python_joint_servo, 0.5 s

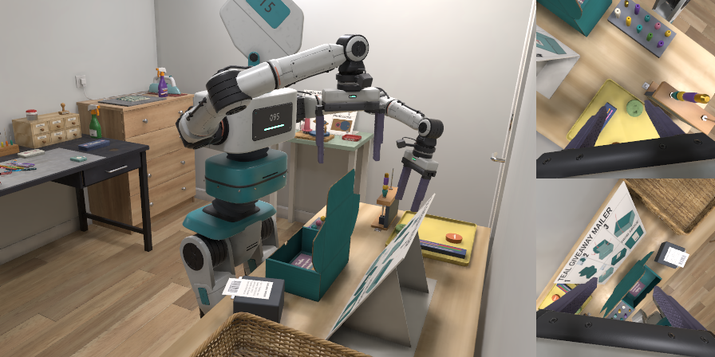R joints 120 28 -91 80 -66 104 -75, 480 -133 390, 4 3 -100, -75 -65 -5, 128. L joints 99 50 -106 83 106 -86 -95, 489 302 140, -14 -10 -99, -80 59 6, 86. Torso joints 386. Base. Camera 973 -1104 691, -58 75 -32, 79 61 2
right.servo_j([2.095, 0.481, -1.582, 1.398, -1.157, 1.821, -1.309])
right.gripper.move(0.128)
left.servo_j([1.721, 0.871, -1.848, 1.445, 1.846, -1.496, -1.665])
left.gripper.move(0.086)
torso.move(0.386)
base.move(0.000, 0.000, 0.000)

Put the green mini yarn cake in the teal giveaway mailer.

right.servo_j([2.097, 0.481, -1.582, 1.397, -1.156, 1.823, -1.309])
left.servo_j([1.564, 0.830, -1.838, 1.173, 1.897, -1.553, -2.372])
left.gripper.move(0.080)
